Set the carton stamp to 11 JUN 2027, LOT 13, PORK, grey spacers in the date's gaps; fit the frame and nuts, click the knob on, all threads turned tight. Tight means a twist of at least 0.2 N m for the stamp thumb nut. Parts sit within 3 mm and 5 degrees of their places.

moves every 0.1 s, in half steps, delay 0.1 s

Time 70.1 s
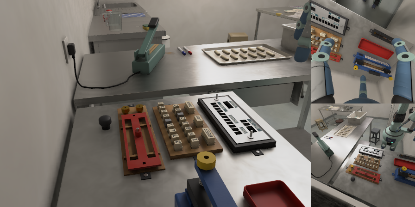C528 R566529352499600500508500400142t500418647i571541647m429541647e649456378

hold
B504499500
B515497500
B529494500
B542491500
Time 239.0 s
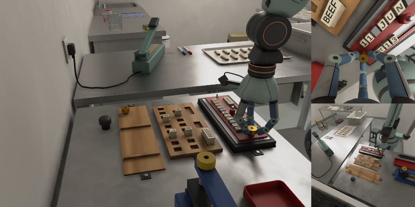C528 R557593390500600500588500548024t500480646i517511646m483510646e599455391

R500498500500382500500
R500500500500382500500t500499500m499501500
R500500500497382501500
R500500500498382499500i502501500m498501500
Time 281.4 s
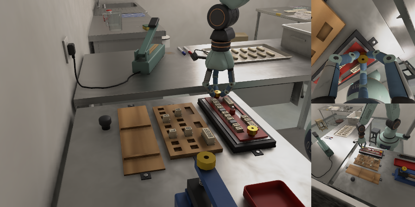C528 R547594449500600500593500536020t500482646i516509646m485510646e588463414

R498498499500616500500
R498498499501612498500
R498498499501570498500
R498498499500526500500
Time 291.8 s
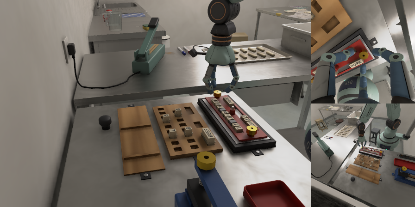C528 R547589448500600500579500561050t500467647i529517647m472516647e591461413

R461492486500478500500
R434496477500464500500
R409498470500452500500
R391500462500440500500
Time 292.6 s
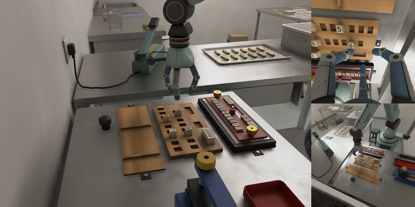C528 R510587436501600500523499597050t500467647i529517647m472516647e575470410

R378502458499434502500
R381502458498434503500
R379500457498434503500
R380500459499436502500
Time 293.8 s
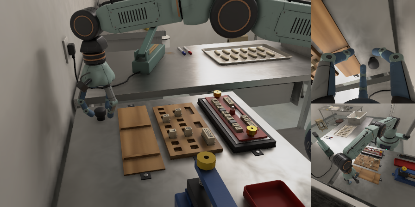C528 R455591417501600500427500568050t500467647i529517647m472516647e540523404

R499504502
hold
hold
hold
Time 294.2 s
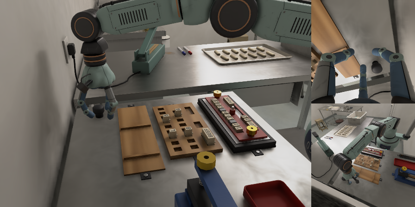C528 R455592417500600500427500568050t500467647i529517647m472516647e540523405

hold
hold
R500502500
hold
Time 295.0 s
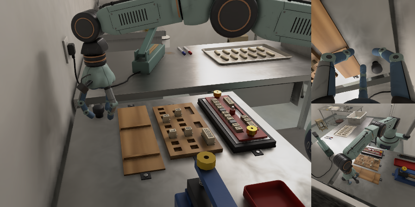C528 R455592417500600500427500568050t500467647i529517647m472516647e540523405

R499476502
R497476508501496503500
R495486518504492505500
R486492539507482512500
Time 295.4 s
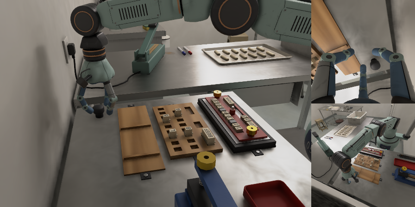C528 R454588419498600501425498566050t500467647i529517647m472516647e541521405

R477496559509474516500
R474498570508468520500
R476504571506468519500
R480504554504476515500
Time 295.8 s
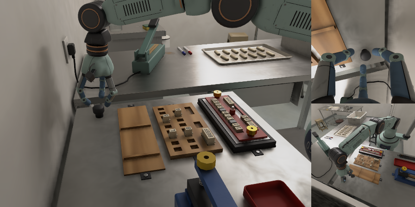C528 R449588431486599505415486550050t500467647i529517647m472516647e542518409

R487508533503486509500
R495510514
R498510503501498503500
R498510499
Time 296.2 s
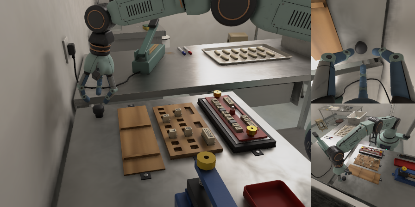C528 R447590437480598505411480541050t500467647i529517647m472516647e543518413

R500506500
R501504498
hold
hold
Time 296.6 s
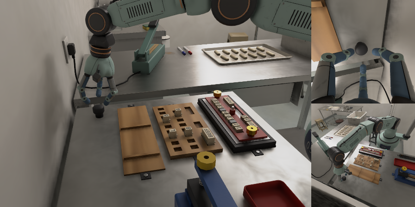C528 R447591437480598505411480541050t500467647i529517647m472516647e543518413

hold
R499518494t500503499i496498499m503498499
R498536492t500507498i491495497m508495497
R497538493t500503499i496498499m503498499
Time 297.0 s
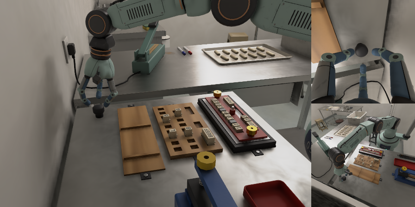C528 R447593436480598505411480541046t500469646i527516646m473516646e543518413

R499528497t500499501i501501501m499501501
R500516500
R502510501
R500506500
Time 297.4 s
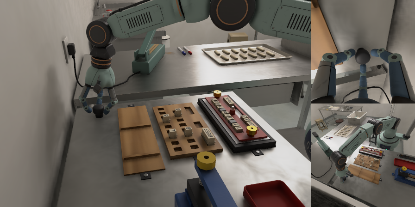C528 R447599436480598505411480541044t500469647i526515647m474515646e542521413

R500502500m499500500
hold
hold
Rt500505500i495497500m504498500
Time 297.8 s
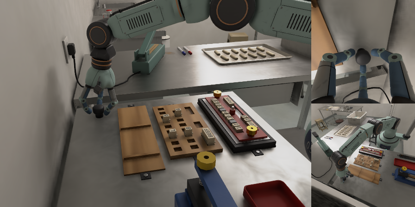C528 R447599436480598505411480541045t500469647i526516647m473515647e542521413

hold
Rt500505500i495497500m504498500
Rt500506500i495497500m504498500
Rt500501500i499499500m504498500
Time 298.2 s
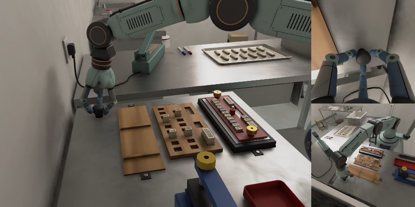C528 R447599436480598505411480541036t500474647i522513647m477513647e542521413

Rt500502499i498498499m501499500
Rt500509496i489492494m510494495
Rt500516493i480488490m517490491
R500492500t500515494i482489491
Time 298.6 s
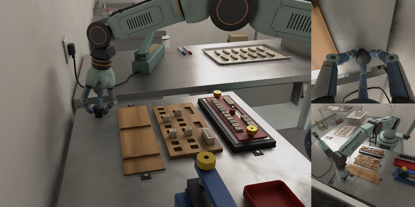C528 R447599436480598505411480541033t500475647i521512646m479512646e542521413

R500478500
R500458500
R502438501
R513432499
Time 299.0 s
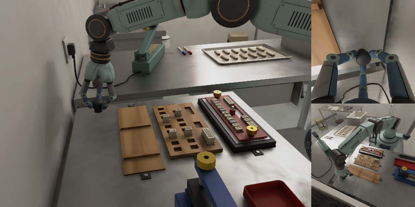C528 R447591436480598505411479541031t500476646i520512646m479512646e543517412

R527440496500496500500
R546458493500492500500
R570476490500488500500
R594488487500486500500t500515494i482489491m517491492
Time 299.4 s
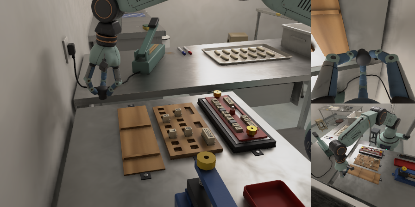C528 R454581435479598504410479538031t500476646i520512646m479512646e548504411

R611494483499482497500t500517493i480487489m519489490
R621500483499480497500t500519491i478486487m521488488
R622502484499480497500i476485486m522487487
R622502484499480497500t500519491
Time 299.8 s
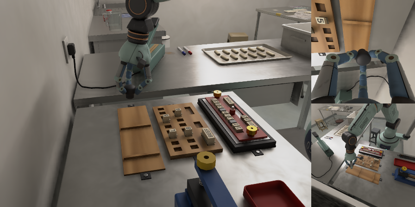C528 R481580431478598501405479523031t500476646i520512646m480512646e567476408

R621502483499480497500
R621500483499480497500
R621500483499482497500
R621502483499480497500
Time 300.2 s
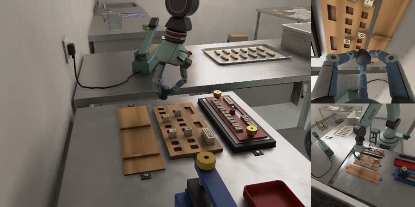C528 R504580427478598498403479510031t500476646i520512646m480512645e580466405

R621502483499480497500
R619500485498480499500
R618500483498480499500
R612502484499482497500
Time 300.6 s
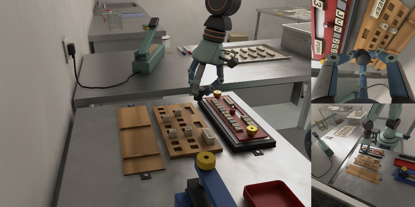C528 R530580424478598495403478496031t500476646i520512646m480512645e596457402

R602502485499484497500
R578504488499486497500
R553506493499490497500
R529510496t500517493i480486489m519490491
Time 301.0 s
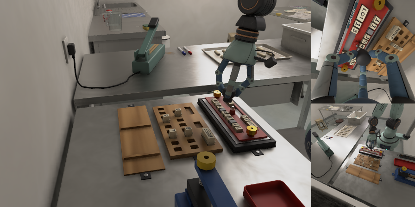C528 R550581421480598493404479484031t500476646i520512646m480512645e609452397

R511510498t500515494i482488491m517491492
R502508501t500514494i484489492m515492493
R500506500
R500504500
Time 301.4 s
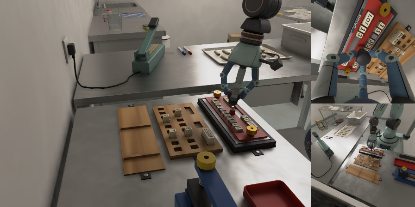C528 R553583420481598492404480484031t500476646i520512646m480512646e610452397

hold
hold
hold
R499504497
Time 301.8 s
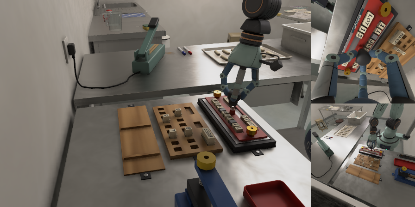C528 R553583420481598492403480484031t500476646i520512646m480512646e609452398

R502508497
R502510497
R500512500
R500512500
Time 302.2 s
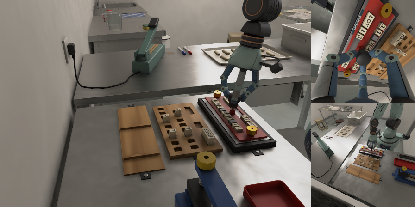C528 R553585420481598492403480484031t500476646i520512646m480512646e608453398

R500510500
R500506500
hold
hold
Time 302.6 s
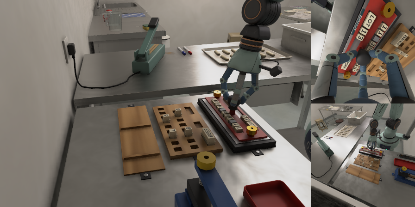C528 R553587420481598492403480484031t500476646i520512646m480512646e606453399

R500506500
R500512500
R500514500
R500518500t500515493i481487489m517489491
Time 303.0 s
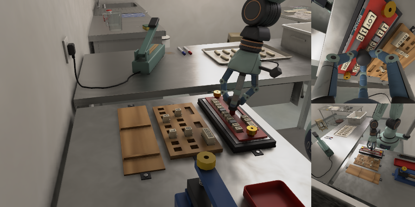C528 R553588420480598493404479484031t500477646i521513646m480513646e605453400

R500522500t500517493i478485488m519487490
R500524500t500518492i476484486m522486488
R500524500
R501520498
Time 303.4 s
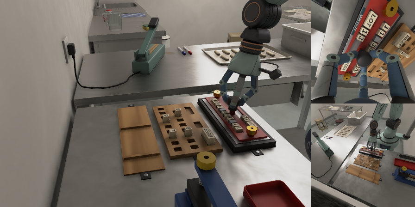C528 R553589420480598493404479484030t500478645i521513645m481514644e604454400

R501510498m520486490
R501502498
R501496498
R501492498
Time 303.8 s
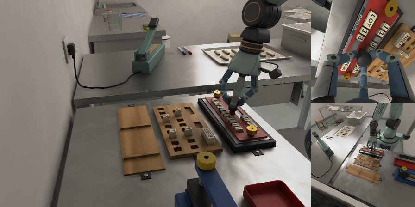C528 R553589420480598493404479484031t500477646i521513645m481513644e605454400

R501490498
R502490501i476487488
R502490501
hold
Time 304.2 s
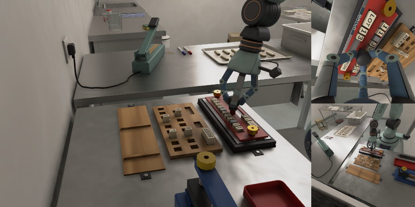C528 R553588420480598492404479484031t500476646i521512646m481512645e606453399

hold
hold
R503498499
R503502499t500520490i476486486m521488488
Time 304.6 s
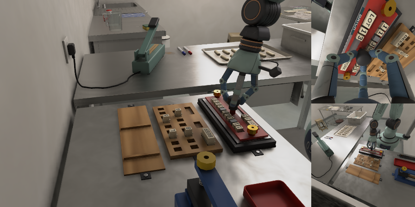C528 R553588420480598492404479483031t500476646i521512646m481512645e606453399

hold
hold
hold
Rt500510496i487493494m511493495
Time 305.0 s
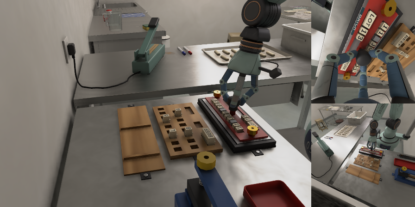C528 R553588420480598492404479483031t500476646i521512646m481512645e605454400

Rt500500501i499500500m501500500
Rt500498500i502501500m498501500
Rt500497499i503502500m497502500
Rt500490499i509505500m491505500
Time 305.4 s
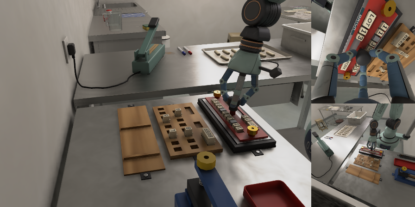C528 R553588420480598492404479484036t500474647i523513647m478513646e605453399

Rt500477499i519511499m479512500
Rt500480500i518510500m482510501
Rt500488500i512507500
hold
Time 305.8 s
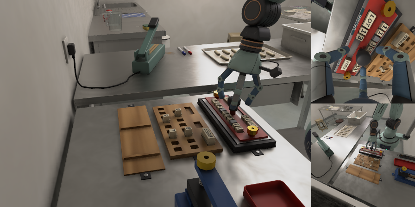C528 R553588420481598492403480484076t500453646i539523647m461523646e606453399

hold
Rm499500500
R500498500
R500494500
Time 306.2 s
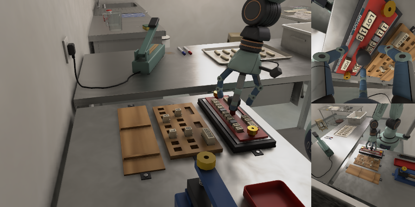C528 R553588420481598492403480484081t500451647i542524647m458524647e606453399

R500490500
R500478500
R498462499
R498440499501498496500
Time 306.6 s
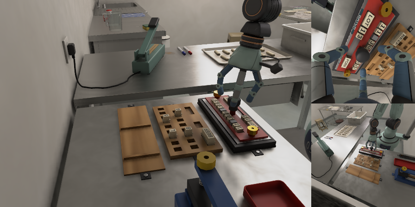C528 R553583420481598493403480484081t500451647i542524647m458524647e610452397

R498416499502498489500
R498404499507498483500
R498406499510500478500
R497422501509500480500
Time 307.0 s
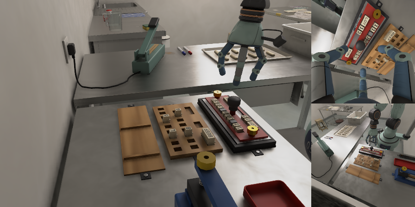C528 R553566419489599496402489482081t500451647i542524647m458524647e620450392

R497446501506500485500
R499470502502500489500
hold
hold
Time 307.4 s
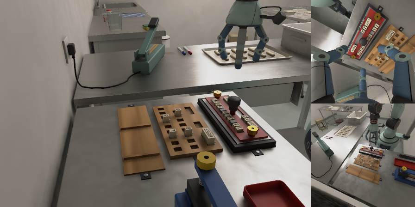C528 R553555420499600500402499482081t500451647i542524647m458524647e624450391

hold
hold
hold
hold
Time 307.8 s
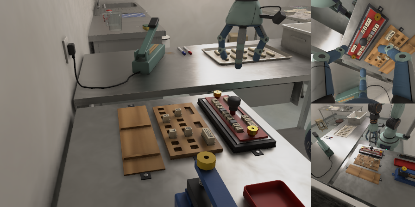C528 R553555420500600500402500482081t500451647i542524647m458524647e623450391

hold
hold
hold
hold
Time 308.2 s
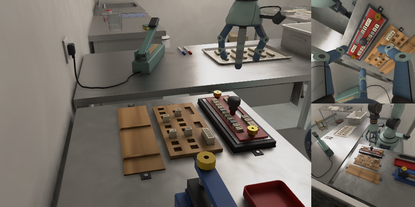C528 R553555420500600500402500482081t500451647i542524647m458524647e623450391

hold
hold
hold
hold
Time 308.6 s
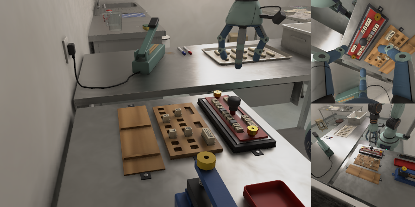C528 R553555420500600500402500482081t500451647i542524647m458524647e623450391

hold
hold
hold
hold
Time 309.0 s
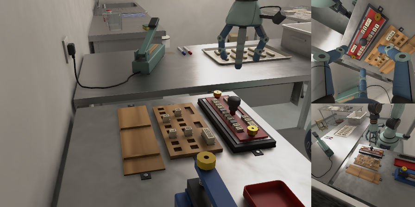C528 R553555420500600500402500482081t500451647i542524647m458524647e623450391

done
